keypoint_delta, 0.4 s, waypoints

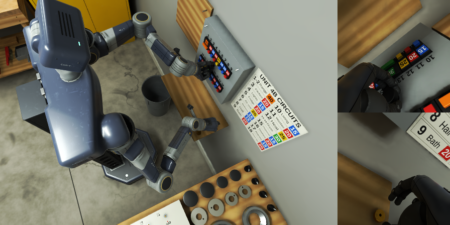R 274 1064 367, 17 99 4, 95 -17 25, 39, tips 15 20 124, 24 74 126, 6 74 125, -10 40 67, -22 39 59. L 243 786 599, 90 2 43, 2 -100 0, 11, tips 15 -36 122, 23 -62 124, 4 -63 124, -10 -42 56, -21 -38 55. Base. Camera 1989, 3 92 39, 100 -3 0

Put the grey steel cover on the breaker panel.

R509509502482499497492504499t501499500i500500500m500500500r500499499l501500501 L501500502500509498500488498t501486495i499507498m500508497r501501501l501499500 B500500500
